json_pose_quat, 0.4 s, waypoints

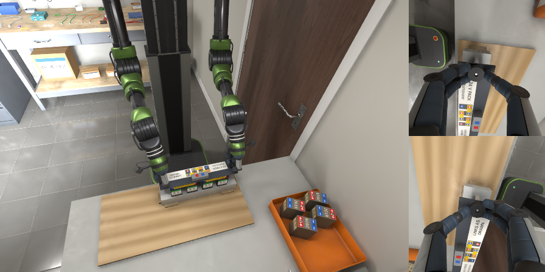R 599 -152 160, 0 0 -100, -96 -29 0, 21, tips 0 -20 144, 12 18 146, -12 17 146. L 601 151 159, 0 0 -100, 100 3 0, 21, tips 0 20 145, 12 -19 146, -12 -17 146. Base. Camera 1068 -141 901, -65 22 -73, 27 96 4
{"right": {"position": [0.599, -0.152, 0.160], "rotation": [0.001, -0.803, 0.597, 0.001], "gripper": 0.021, "thumb": [0.000, -0.020, 0.144], "index": [0.012, 0.018, 0.146], "middle": [-0.012, 0.017, 0.146]}, "left": {"position": [0.601, 0.151, 0.159], "rotation": [0.002, -0.698, -0.716, 0.000], "gripper": 0.021, "thumb": [0.000, 0.020, 0.145], "index": [0.012, -0.019, 0.146], "middle": [-0.012, -0.017, 0.146]}, "base": [0.000, 0.000, 0.000]}

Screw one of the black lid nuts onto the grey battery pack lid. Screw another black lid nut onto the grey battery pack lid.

{"right": {"position": [0.599, -0.152, 0.166], "rotation": [-0.001, -0.893, 0.449, 0.003], "gripper": 0.032, "thumb": [0.000, -0.027, 0.145], "index": [0.012, 0.025, 0.146], "middle": [-0.012, 0.025, 0.146]}, "left": {"position": [0.601, 0.152, 0.166], "rotation": [0.003, -0.563, -0.826, 0.002], "gripper": 0.032, "thumb": [0.000, 0.027, 0.145], "index": [0.012, -0.026, 0.146], "middle": [-0.012, -0.025, 0.146]}}
